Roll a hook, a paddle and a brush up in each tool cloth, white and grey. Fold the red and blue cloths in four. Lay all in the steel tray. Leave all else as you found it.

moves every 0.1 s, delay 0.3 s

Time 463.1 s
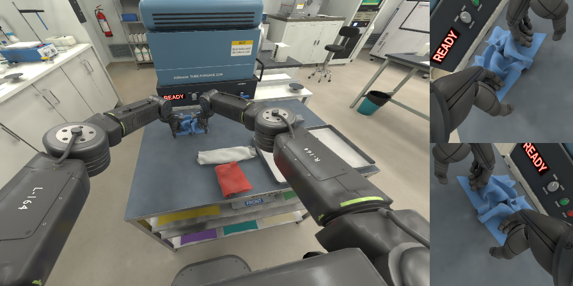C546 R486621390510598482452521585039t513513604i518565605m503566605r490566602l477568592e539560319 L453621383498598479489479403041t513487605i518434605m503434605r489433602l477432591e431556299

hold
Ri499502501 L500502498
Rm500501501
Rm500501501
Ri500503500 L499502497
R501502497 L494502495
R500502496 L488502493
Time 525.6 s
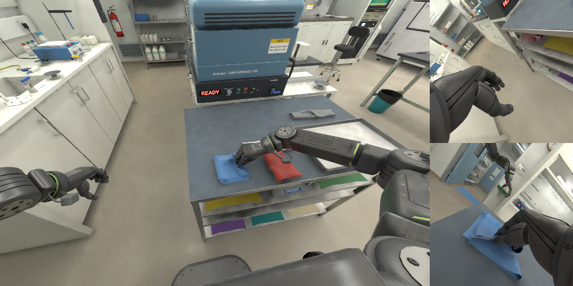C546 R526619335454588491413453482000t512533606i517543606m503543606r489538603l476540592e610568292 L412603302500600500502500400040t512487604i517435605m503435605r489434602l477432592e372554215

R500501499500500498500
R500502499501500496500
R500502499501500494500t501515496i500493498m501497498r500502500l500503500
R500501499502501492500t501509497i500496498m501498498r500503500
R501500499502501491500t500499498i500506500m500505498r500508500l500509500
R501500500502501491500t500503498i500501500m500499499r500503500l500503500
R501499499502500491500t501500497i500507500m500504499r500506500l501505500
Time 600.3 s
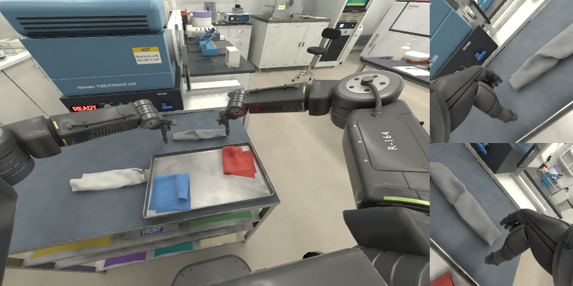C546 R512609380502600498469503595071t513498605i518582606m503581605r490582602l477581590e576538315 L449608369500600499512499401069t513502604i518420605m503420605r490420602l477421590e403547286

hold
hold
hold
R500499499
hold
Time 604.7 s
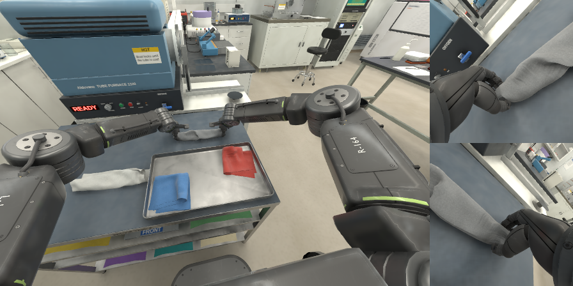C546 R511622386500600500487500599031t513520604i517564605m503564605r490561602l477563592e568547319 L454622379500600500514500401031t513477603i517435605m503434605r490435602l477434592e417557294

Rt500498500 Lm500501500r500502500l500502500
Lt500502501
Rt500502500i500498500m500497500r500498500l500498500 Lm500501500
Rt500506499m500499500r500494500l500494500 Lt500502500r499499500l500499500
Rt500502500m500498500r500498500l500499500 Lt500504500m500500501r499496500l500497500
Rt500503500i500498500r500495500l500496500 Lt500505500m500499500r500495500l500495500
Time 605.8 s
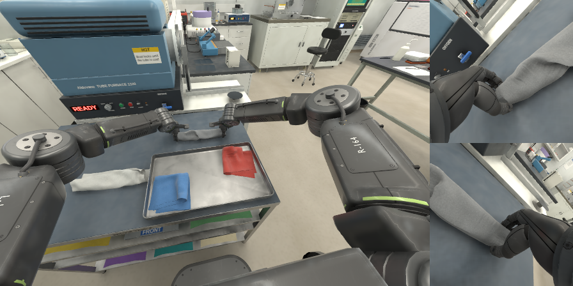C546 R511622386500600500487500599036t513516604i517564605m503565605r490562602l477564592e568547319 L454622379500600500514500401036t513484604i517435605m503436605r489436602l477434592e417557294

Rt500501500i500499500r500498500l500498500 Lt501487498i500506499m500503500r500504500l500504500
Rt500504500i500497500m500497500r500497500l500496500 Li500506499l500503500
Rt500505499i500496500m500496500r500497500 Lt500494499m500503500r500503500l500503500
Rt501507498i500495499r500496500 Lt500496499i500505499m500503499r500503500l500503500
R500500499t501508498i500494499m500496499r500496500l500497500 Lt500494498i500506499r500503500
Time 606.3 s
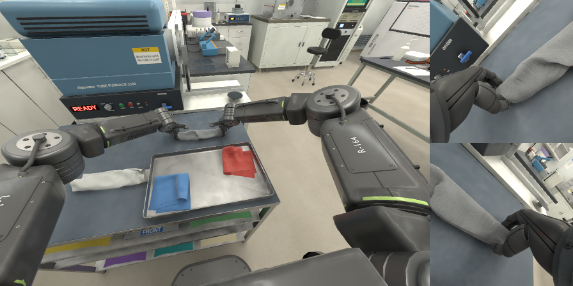C546 R511622386500600500487500599028t513521604i517560605m503563605r490559602l477561592e568547319 L454622379500600500514500401027t513477604i517438605m503438605r489441602l477439592e417557294

Rt500507499l500497500 Li500506499m500502499l500502500
Rt500506499i500496499m500497499 Lt500493498i500506499m500502500
Rt500505499i500496499m500497500r500498500l500498500 Lt500494499
Rt501505499i500496499r500498500l500498500 Lr500501500
Rm500498500r500498500l500498500 Lt500495499i500506499m500501500l500501500
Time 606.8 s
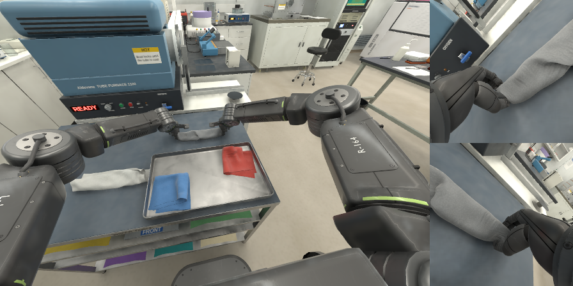C546 R511622386500600500487500599015t513528603i517554604m503557604r490554602l476556592e567547319 L454622379500600500514500401019t514473603i517441605m503442604r489445602l477443592e417557294

Rt501505499i500497500m500498500r500498500l501498500 Lt500495499m500502500r500502500l500502500
Ri500496500m500498500 Lt500495499i500506499
Rt501505499m500498500r500498500l500498500 Lt499495499i500506499
Ri500496499m500497500r500498500l500498500 Li500506499m500501500r500501500l500501500
Rt501505499r500498500l500498500 Lt500496499i500506499m500501500
Ri500496499r500498500l500498500 Lt500496499i500506499m500502500r500501500l500502500
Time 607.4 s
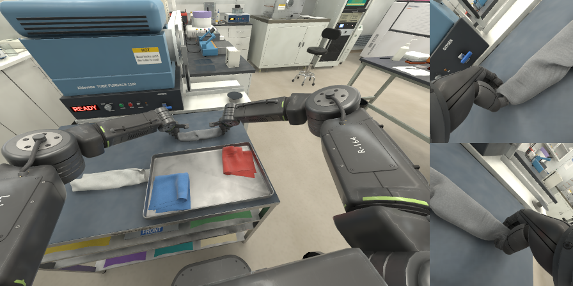C546 R511622387500600500487500599008t512532602i517551604m503554604r490551602l477553592e567547319 L454622379500600500514500401014t514470602i517442605m503444604r489447602l477445592e417557295

Rm500498500 Li500506499r500502500
Rt502505498i500496499r500498500l500498500 Lt500497499i500505499m500502500
Rm500498499 Lr500502500l499502500
Ri500496499 Lt500497499i500504499
Lm500501500
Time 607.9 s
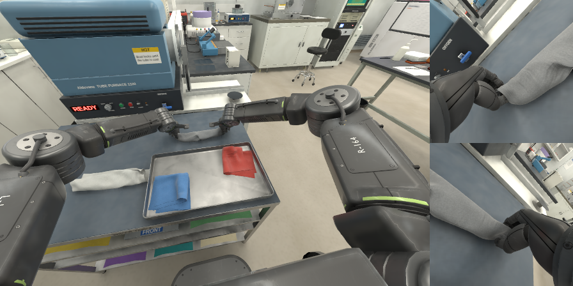C546 R511622386500600500487500599004t512533602i518549604m503551605r490548602l477550592e567547319 L454622379500600500514500401007t513466602i518446605m503446604r489448602l477447592e417557294

Rt501505499 Li500505499
Lr500501500
Rm500499500 Lm500501500
Ri500495499r500499500l500499500 Lt500496500l500501500
Rm500498500 Lt500496499m500502499
Rt502506498 Li499505499r500501500
Rr500499500l500499500 Lt500495499i499506499l500501500
Lm500502500r500501500
R500499499i499495499 L500499499i500506498r500501500l500501500
R500497498 L500497498t501494498i500507498m500503500r500502500l500502500
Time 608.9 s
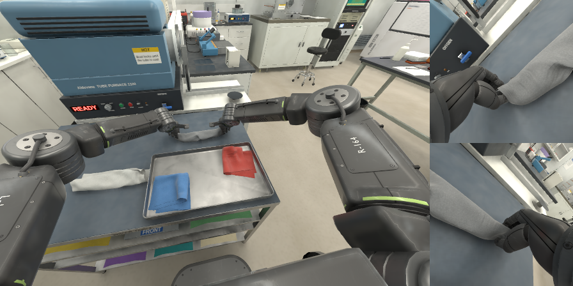C546 R511622386500600500487500599002t512534603i518548605m503549604r490545602l477547592e567547319 L454622379500600500514500401004t513465602i518448605m503449604r490451602l477450592e417557294

R500494498i499495498m500498499 L500494498
R500492498t502507498r500499500l500499500 L500492498
R500490498i500495498 L500490498i500507498r500501500l500501500
R501490498 L500490498t501493497
R500490498t501506498 L500490498m500502499
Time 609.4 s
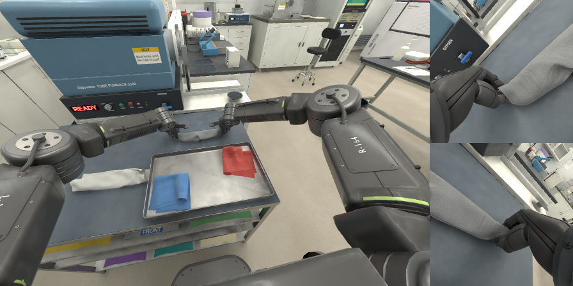C546 R511622386500600500487500599002t512534603i517548605m503549604r490545602l477547592e568546319 L454622379500600500514500401003t513465603i518448605m503450605r490454602l477452592e417557294

R500490498 L500490498
R500489498 L500489497i499507498
R500486497 L500486497e499490500
R500483496e501489498 L500483496
R500481496501500500500 L500481496501500500500
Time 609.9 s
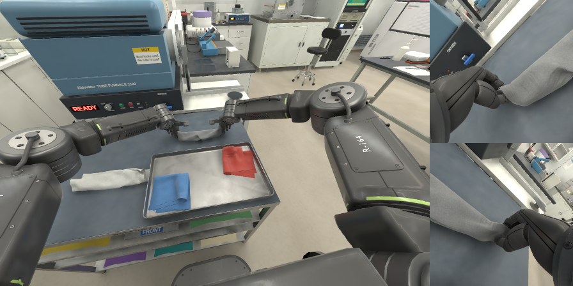C546 R511618386500600500487500599000t513535603i518548605m503548604r490544602l477546592e569545319 L454618379500600500514500401002t513465603i518449605m503451604r490455602l477453592e416555294

R501480496 L500480496m500501500
R501480496501500500500 L500480496501500500500
R501480496501500500500 L500479496501500501500
R501480496 L501479496
R501480496501500500500 L501480496501500501500
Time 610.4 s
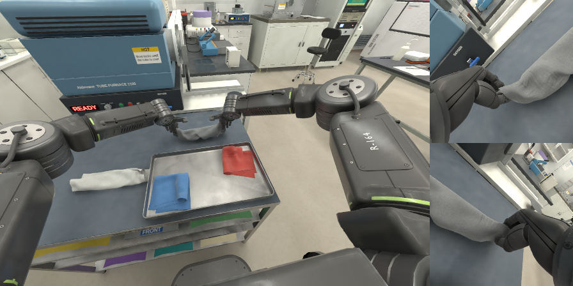C546 R511612385500600501487499599000t513535603i518548605m503548604r490544602l477546592e570541318 L454612378500600501514501401002t513465603i518450605m503451604r490455602l477453592e415551293

R501480496501500500500 L500480496501500500500
R500479496 L500480496
R500480496501500500500 L500480496501500500500
R500482496501500500500 L501482496501500500500
R501487497 L501486497
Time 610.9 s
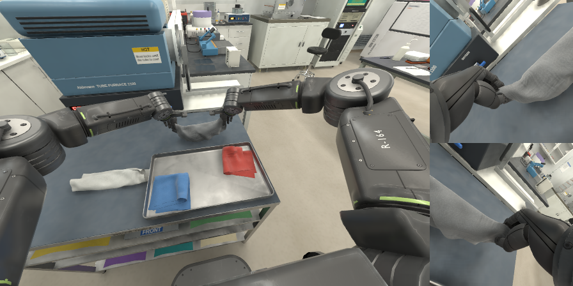C546 R511605384500600502487498599000t513535603i518548605m503548604r490544602l477546592e572537316 L455605377499600502514502401002t513465603i518450605m503451604r490455602l477453592e413547292

hold
hold
hold
hold
hold
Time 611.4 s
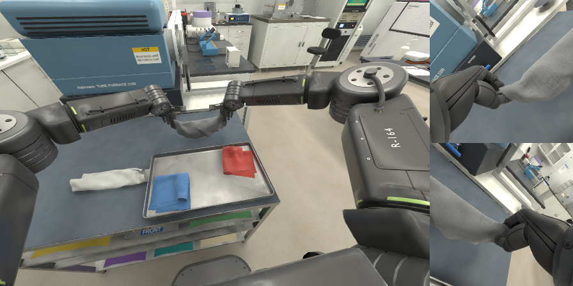C546 R511599383500600503487497599000t513535603i518548605m503548604r490544602l477546592e574534315 L455599376500600503514503401002t513465603i518450605m503451604r490455602l477453592e412545292

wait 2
B498499500
B497499500
R500498498 L500499498 B496498500
B496498500
B494498500
B493498500
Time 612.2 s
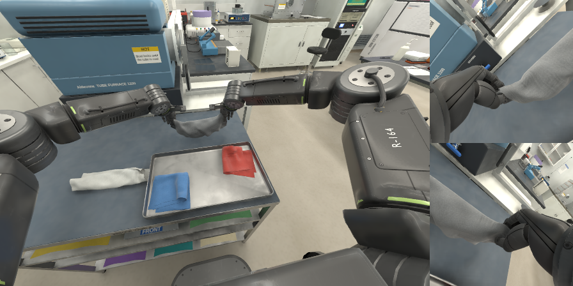C546 R511599383500600503486497599000t513535603i518548605m503548604r490544602l477546592e574534315 L455599376500600503514503401002t513465603i518450605m503451604r490455602l477453592e412544291

B493497500
B493496500
B492496500
B491496500
L500499498 B490496500
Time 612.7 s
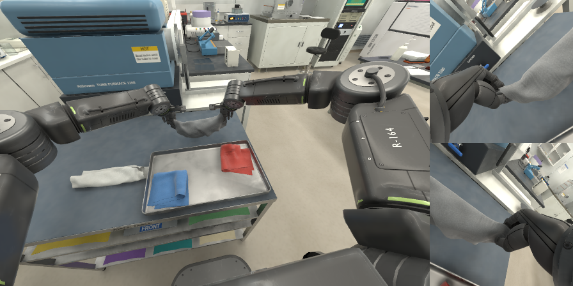C546 R511599383500600503486497599000t513535603i518548605m503548604r490544602l477546592e574534316 L455599376500600503514503401002t513465603i518450605m503451604r490455602l477453592e412544292

B490496500
B489496500
B489496500
B489495500
B490495500
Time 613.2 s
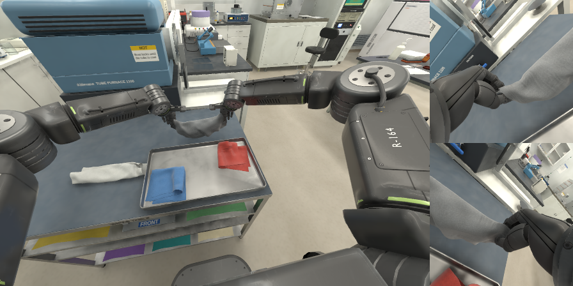C546 R511599383500600503486497599000t513535603i518548605m503548604r490544602l477546592e574534316 L455599376500600503514503401002t513465603i518450605m503451604r490455602l477453592e412544292

B490496500
B490496500
B491496500
B491496500
B491496500
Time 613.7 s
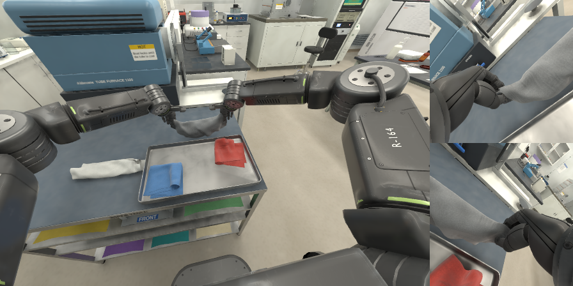C546 R511599383500600503486497599000t513535603i518548605m503548604r490544602l477546592e573534316 L455599376500600503514503401002t513465603i518450605m503451604r490455602l477453592e411544292

B492496500
B493497500
B493498500
B494498500
B495498500
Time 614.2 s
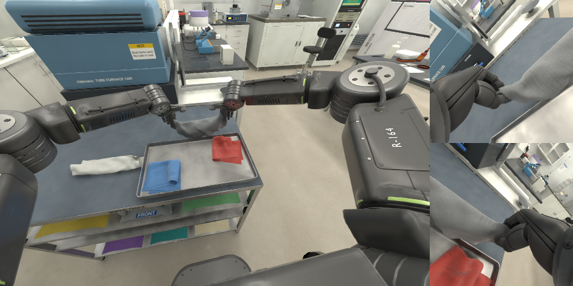C546 R511599383500600503486497599000t513535603i518548605m503548604r490544602l477546592e573534316 L455599376500600503514503401002t513465603i518450605m503451604r490455602l477453592e412545292

B496498500
hold
B499499500
hold
hold
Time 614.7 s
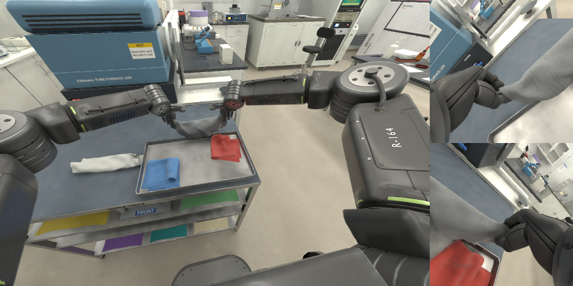C546 R511599383500600503486497599000t513535603i518548605m503548604r490544602l477546592e574534315 L455599376500600503514503401002t513465603i518450605m503451604r490455602l477453592e412544292

B499500500
hold
B498500500
B498499500
hold
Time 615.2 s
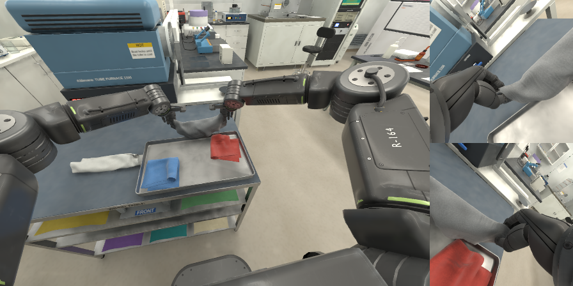C546 R511599383500600503486497599000t513535603i518548605m503548604r490544602l477546592e574534315 L455599376500600503514503401002t513465603i518450605m503451604r490455602l477453592e412544291

B498499500
B498499500
B497499500
B497499500
B496498500
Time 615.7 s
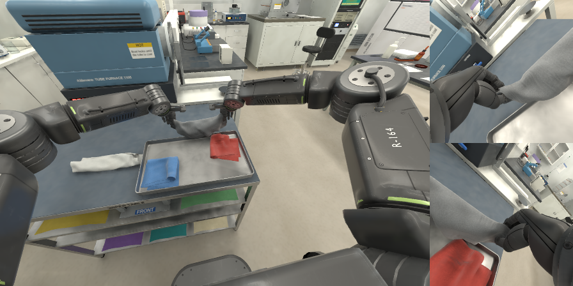C546 R511599383500600503487497599000t513535603i518548605m503548604r490544602l477546592e574534315 L455599376500600503514503401002t513465603i518450605m503451604r490455602l477453592e412544291

B496498500
B496498500
B496499500
B496498500
B495498500
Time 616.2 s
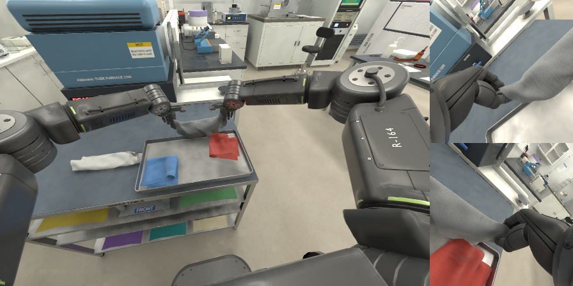C546 R511599383500600503486497599000t513535603i518548605m503548604r490544602l477546592e574534315 L455599376500600503514503401002t513465603i518450605m503451604r490455602l477453592e412544291

B495498500
B495498500
B495498500
B495498500
B495498500
